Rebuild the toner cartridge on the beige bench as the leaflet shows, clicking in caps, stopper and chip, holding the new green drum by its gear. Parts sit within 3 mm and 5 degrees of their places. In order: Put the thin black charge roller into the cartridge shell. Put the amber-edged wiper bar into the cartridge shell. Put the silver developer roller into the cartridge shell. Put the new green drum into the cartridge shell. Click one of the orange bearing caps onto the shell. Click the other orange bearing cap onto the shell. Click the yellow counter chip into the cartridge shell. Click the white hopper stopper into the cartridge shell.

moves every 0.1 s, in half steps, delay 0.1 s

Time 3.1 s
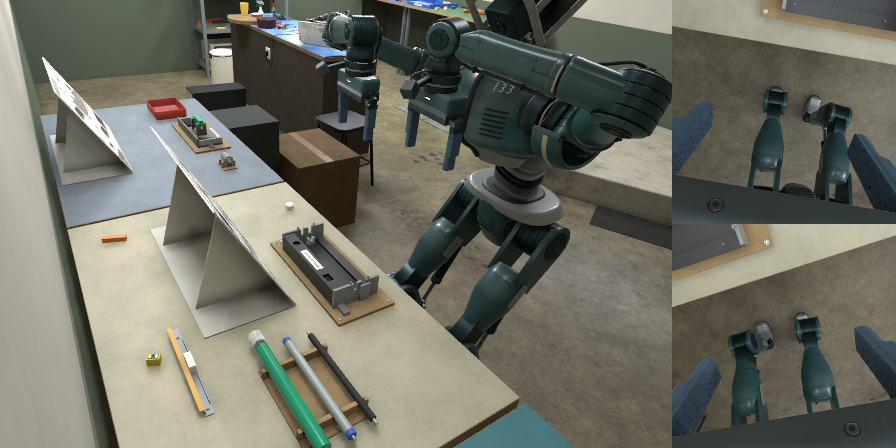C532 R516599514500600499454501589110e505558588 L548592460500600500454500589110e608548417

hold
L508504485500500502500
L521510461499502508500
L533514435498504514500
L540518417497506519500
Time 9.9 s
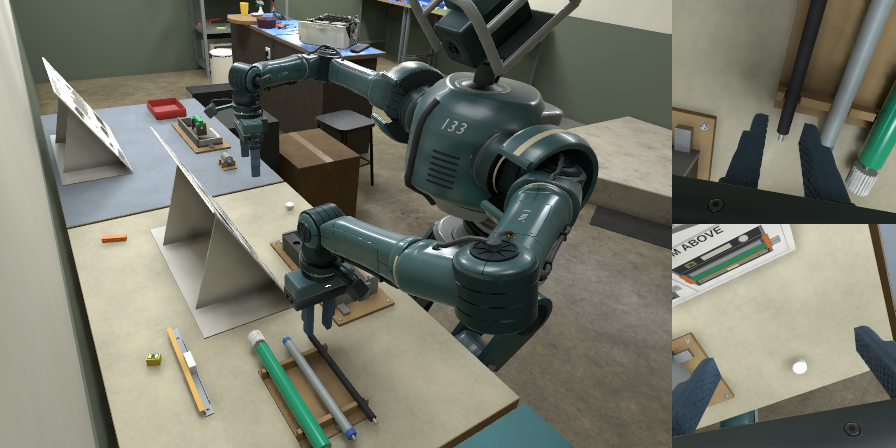C532 R451628521500600500464500593110e496579581 L497656404500600500415500448027e543581349

L496532501e491512505
L500526500e496506503
L500514500
hold
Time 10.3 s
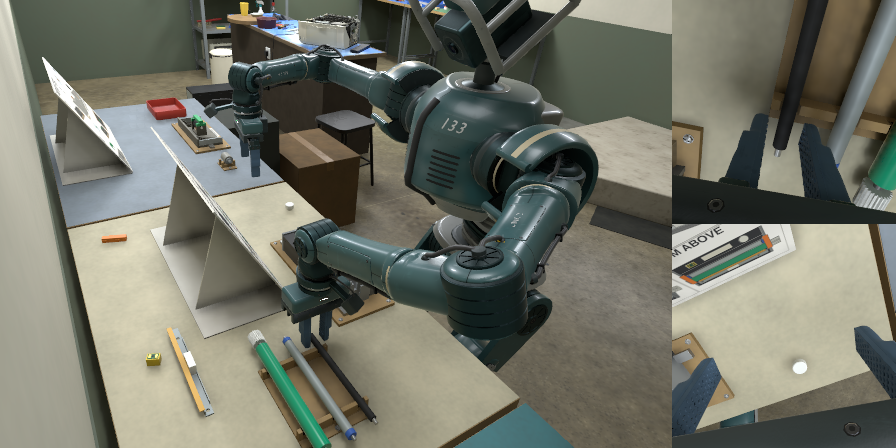C532 R451628520500600500464500593110e496578581 L497662404500600500414500448027e542583349

hold
L500500500500500500473
hold
hold
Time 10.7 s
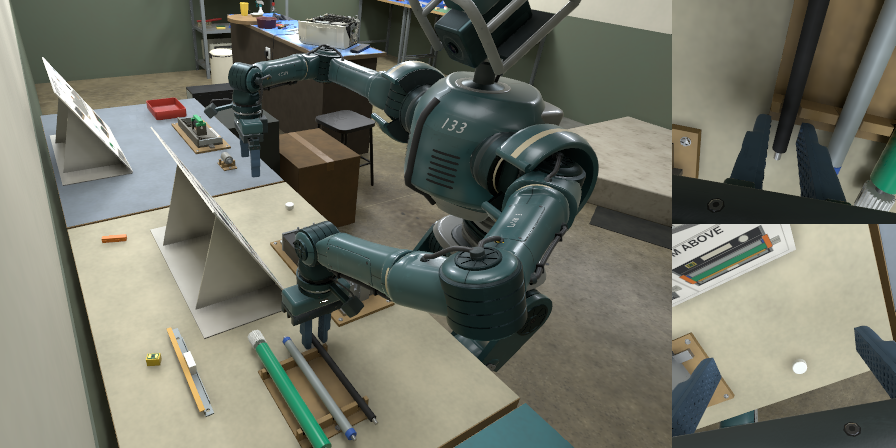C532 R451628521500600500464500593110e496578581 L497662404500600500414500448012e542583350

hold
hold
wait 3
L500472500
L501444506
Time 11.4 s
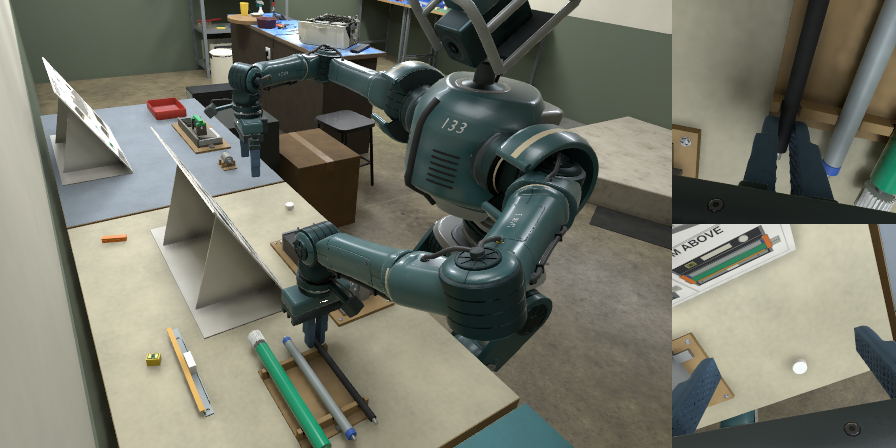C532 R451628520500600500464500593110e496578581 L497660404500600500414500448011e543582349

L499432533
L499438565
L499454589
L499472603e432482562
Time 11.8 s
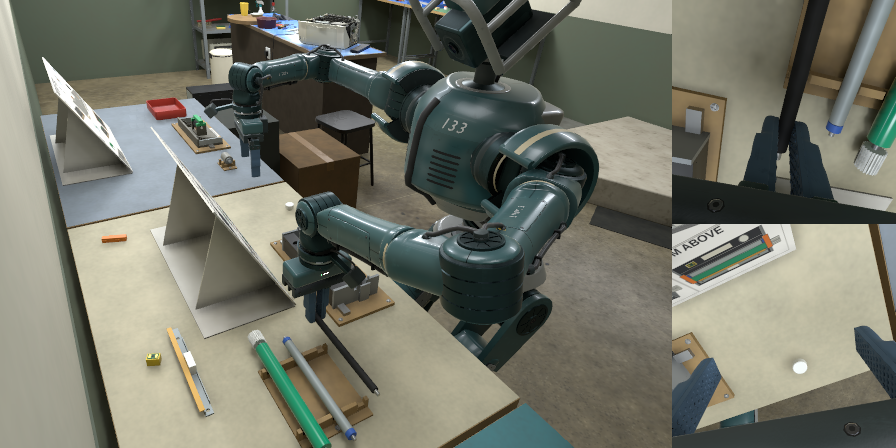C532 R451628520500600500464500593110e496578581 L496648413500600500414500448011e536576354

L497486607e430488573
L496492608502498500500e434496576
L496494608
L498494609
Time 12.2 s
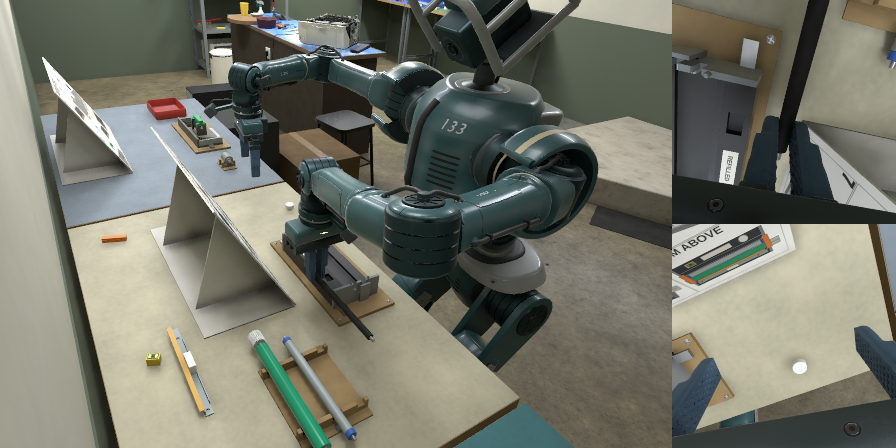C532 R451628521500600500464500593110e496578581 L495645436500600500415500447011e521575371

L498492609
L497492607
L497494607
L498496609
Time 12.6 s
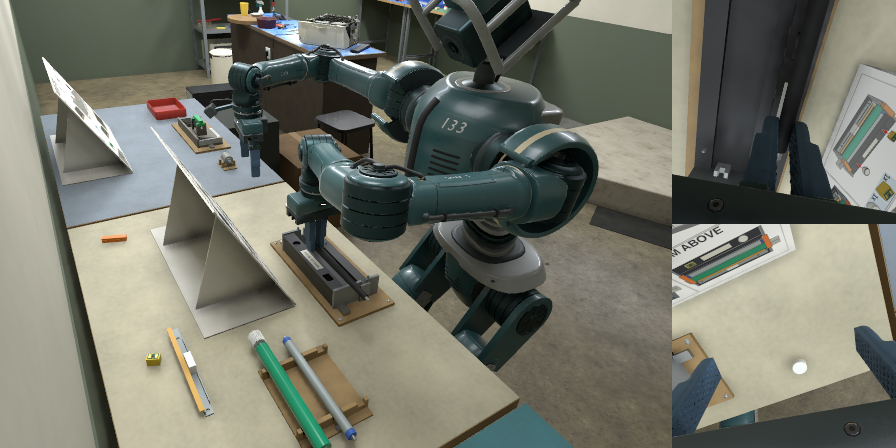C532 R451628520500600500464500593110e496578581 L494643463500600500415500447011e512575391

L499502601
L499510587
L498526555
L498538525
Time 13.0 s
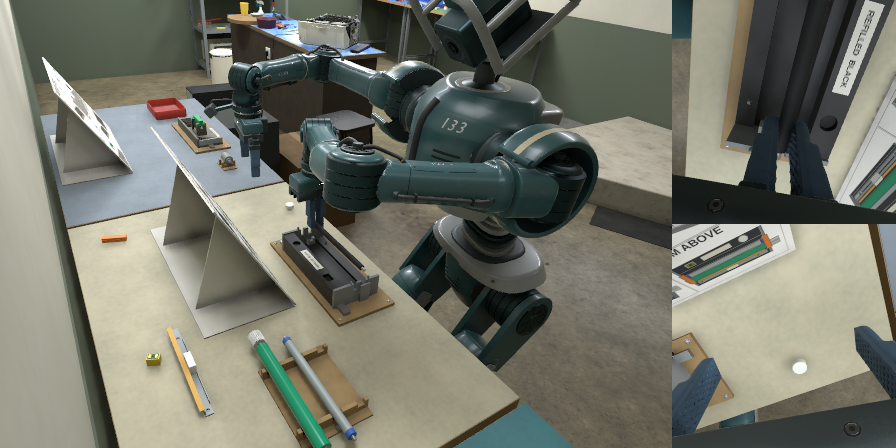C532 R451628521500600500464500593110e496578581 L493645480500600500415500448011e508578408

L499528506
L500510500
hold
hold
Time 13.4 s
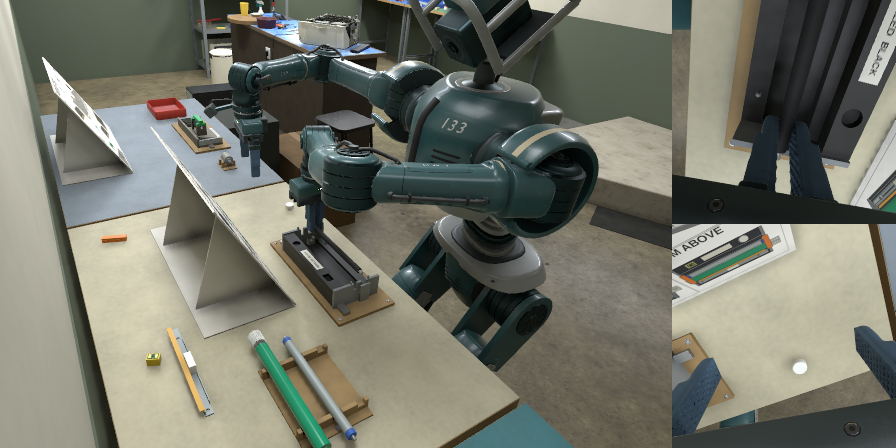C532 R451628520500600500464500593110e496578581 L493649482499600500415500448011e508580409

L502502500
L504506499498502498500
L504512499
L502516500
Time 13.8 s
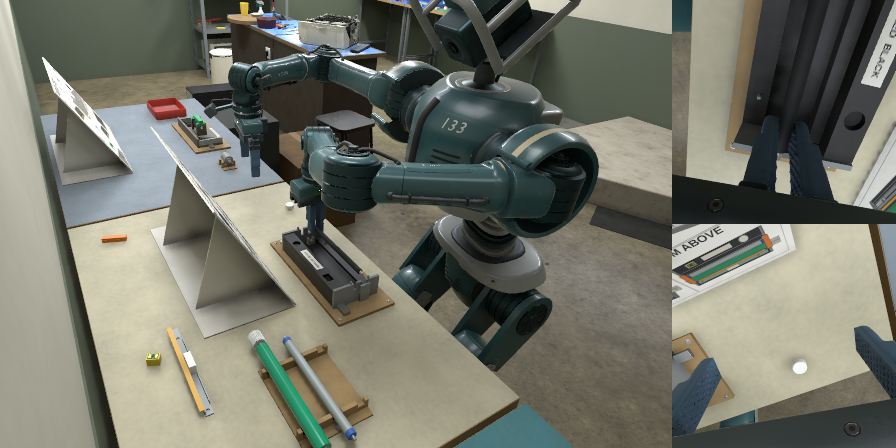C532 R451628521500600500464500593110e496578581 L494651482500600500414500448011e508581410

L500524500
L500534500
L500538500
L500538500
